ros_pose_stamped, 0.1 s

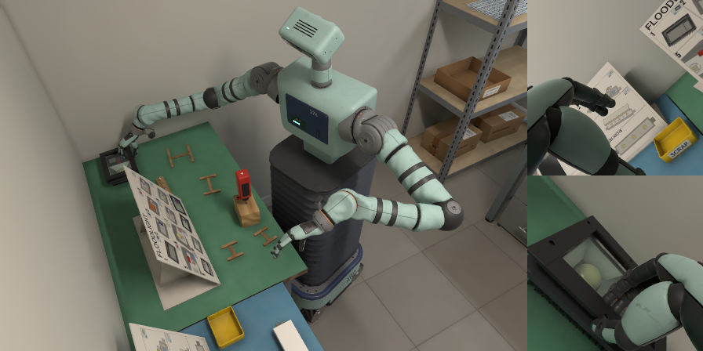R 508 -609 62, 7 -1 -100, 95 -30 7, 15, tips 14 25 104, 18 53 105, 4 53 105. L 463 266 232, 43 -12 -89, -86 23 -45, 81, tips 13 10 103, 18 -89 104, 3 -89 105. Base. Camera 917 692 1165, -46 -53 -71, -72 69 -4
right_pose: {position: {x: 0.5077, y: -0.6091, z: 0.0622}, orientation: {x: 0.805, y: 0.592, z: 0.028, w: 0.025}}
right_gripper: {position: 0.0153}
right_thumb: {thumb_x: 0.0141, thumb_y: 0.0254, thumb_z: 0.1038}
right_index: {index_x: 0.0182, index_y: 0.0532, index_z: 0.1052}
right_middle: {middle_x: 0.0040, middle_y: 0.0533, middle_z: 0.1054}
left_pose: {position: {x: 0.4634, y: 0.2658, z: 0.2321}, orientation: {x: -0.592, y: 0.772, z: -0.186, w: 0.139}}
left_gripper: {position: 0.0806}
left_thumb: {thumb_x: 0.0128, thumb_y: 0.0103, thumb_z: 0.1033}
left_index: {index_x: 0.0178, index_y: -0.0890, index_z: 0.1043}
left_middle: {middle_x: 0.0034, middle_y: -0.0895, middle_z: 0.1053}
base: {forward: 0.0000, left: 0.0000, turn_left: 0.000}

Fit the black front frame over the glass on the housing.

right_pose: {position: {x: 0.5082, y: -0.6086, z: 0.0581}, orientation: {x: 0.805, y: 0.592, z: 0.028, w: 0.026}}
right_gripper: {position: 0.0005}
right_thumb: {thumb_x: 0.0160, thumb_y: 0.0465, thumb_z: 0.0957}
right_index: {index_x: 0.0171, index_y: 0.0375, index_z: 0.0992}
right_middle: {middle_x: 0.0041, middle_y: 0.0437, middle_z: 0.1011}
left_pose: {position: {x: 0.4634, y: 0.2661, z: 0.2320}, orientation: {x: -0.592, y: 0.772, z: -0.186, w: 0.139}}
left_thumb: {thumb_x: 0.0127, thumb_y: 0.0102, thumb_z: 0.1033}
base: {forward: 0.0001, left: 0.0002, turn_left: 0.000}
